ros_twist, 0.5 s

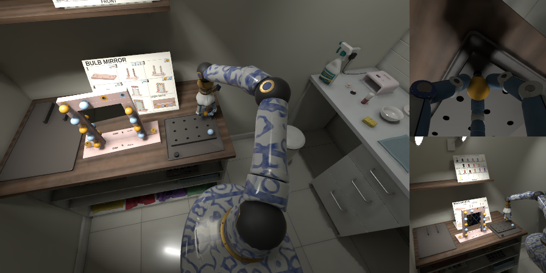R 637 27 57, 1 0 -100, -100 -8 -1, 23, tips 0 -19 146, 17 10 146, -17 10 146. Base. Head -10 55. Camera 11 139 754, 56 -10 -82, -17 -99 0

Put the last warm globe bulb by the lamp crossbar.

twist: {linear: {x: -0.046, y: 0.166, z: 0.132}, angular: {x: -0.45, y: -0.59, z: 0.30}}
gripper: {position: 0.008}
thumb: {thumb_x: 0.000, thumb_y: 0.000, thumb_z: 0.000}
index: {index_x: 0.000, index_y: 0.000, index_z: 0.000}
middle: {middle_x: 0.000, middle_y: 0.000, middle_z: 0.000}
cmd_vel: {linear: {x: 0.000, y: 0.000}, angular: {z: 0.000}}
head: {pan: 0.00, tilt: 0.00}
